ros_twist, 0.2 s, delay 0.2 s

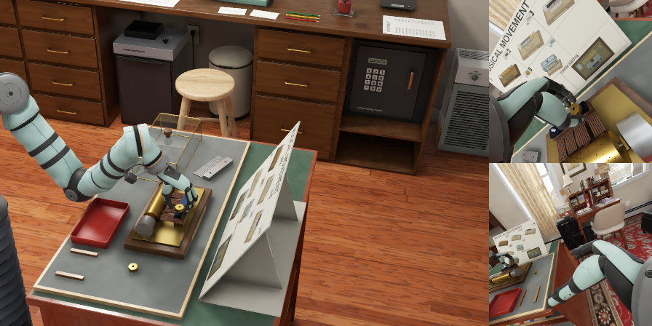R 412 -135 1013, -5 91 -41, 99 1 -11, 81, tips 13 -10 103, 18 89 104, 3 90 105. L 519 396 902, -1 1 -100, -88 -47 0, 26, tips 13 -20 104, 18 -59 106, 3 -58 105. Base. Camera 1328 -485 1894, -46 67 -58, 80 59 4

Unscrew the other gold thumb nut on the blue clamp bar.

right_twist: {linear: {x: 0.000, y: 0.000, z: 0.000}, angular: {x: 0.00, y: 0.00, z: 0.00}}
right_gripper: {position: 0.081}
right_thumb: {thumb_x: 0.000, thumb_y: 0.000, thumb_z: 0.000}
right_index: {index_x: 0.000, index_y: 0.000, index_z: 0.000}
right_middle: {middle_x: 0.000, middle_y: 0.000, middle_z: 0.000}
left_twist: {linear: {x: -0.002, y: -0.001, z: -0.002}, angular: {x: 0.02, y: -0.03, z: -2.05}}
left_gripper: {position: 0.027}
left_thumb: {thumb_x: 0.000, thumb_y: 0.000, thumb_z: 0.000}
left_index: {index_x: 0.000, index_y: 0.000, index_z: 0.000}
left_middle: {middle_x: 0.005, middle_y: 0.001, middle_z: 0.000}
cmd_vel: {linear: {x: 0.000, y: 0.000}, angular: {z: 0.00}}
